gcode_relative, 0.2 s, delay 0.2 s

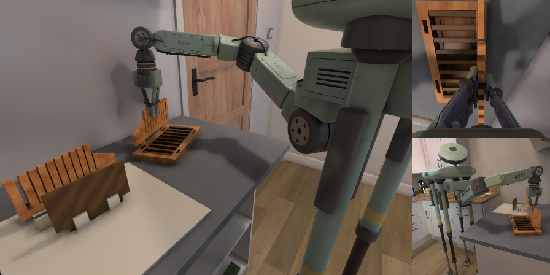R 732 234 130, 0 2 -100, 74 67 1, 9. Base. Camera -27 477 379, 77 -48 -42, -54 -84 -2

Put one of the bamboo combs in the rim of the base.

G91 G1 X-0.2 Y0.2 Z-4.5 A-0.1 B0.2 C0.0 S0.0
